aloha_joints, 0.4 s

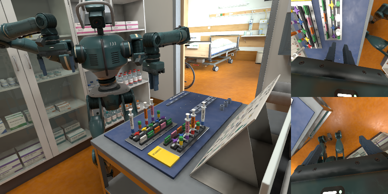R joints 130 53 -103 116 -60 97 -117, 361 -208 312, 0 0 -100, 0 -100 0, 110. L joints 107 44 -100 98 -78 90 161, 473 202 209, 0 0 -100, -95 -32 0, 22. Torso joints 390. Base. Camera 1204 1 465, -91 20 -37, 24 97 -7
[1.873, 0.773, -1.751, 1.718, -1.356, 1.568, 2.818, 0.20, 2.271, 0.917, -1.796, 2.024, -1.048, 1.693, -2.050, 1.00, 0.390, 0.000, 0.000, 0.000]

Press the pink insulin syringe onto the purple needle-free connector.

[1.945, 1.113, -1.731, 1.978, -1.352, 1.670, 2.755, 0.56, 2.271, 0.916, -1.796, 2.024, -1.048, 1.693, -2.050, 1.00, 0.390, 0.000, 0.000, 0.000]
